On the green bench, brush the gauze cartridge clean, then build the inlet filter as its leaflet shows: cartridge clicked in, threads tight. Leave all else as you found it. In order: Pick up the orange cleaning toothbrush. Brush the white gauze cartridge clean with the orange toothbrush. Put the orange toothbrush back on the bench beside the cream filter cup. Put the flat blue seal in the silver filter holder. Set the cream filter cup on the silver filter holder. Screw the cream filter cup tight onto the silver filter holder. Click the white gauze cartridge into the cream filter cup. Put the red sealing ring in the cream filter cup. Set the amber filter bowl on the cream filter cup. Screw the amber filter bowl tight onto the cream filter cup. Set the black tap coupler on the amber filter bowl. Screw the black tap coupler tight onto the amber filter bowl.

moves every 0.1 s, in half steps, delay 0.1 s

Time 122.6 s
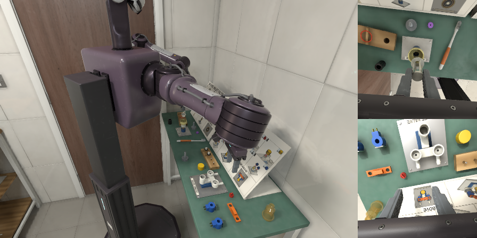C529 R559642397500600501484499599054e530547334 L506631519500600500524500403019e441533538

R547498391500450500500e454482480
R555504398501450498500e475488491
R562510406499452497500e499492502 L497498501
R574520433499462497500e534500513 Le505494496
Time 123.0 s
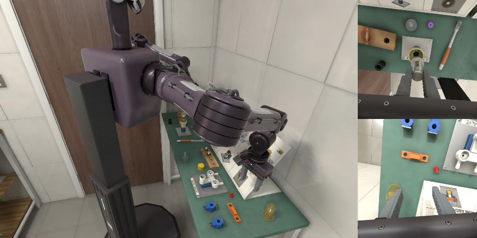C529 R570642373500600501448499585054e519542329 L506631518500600500524500403019e441533538

R582528462500472500500e560508528
R566526488500484500500e559512529
R541518504e538514518
R517506507e521508511
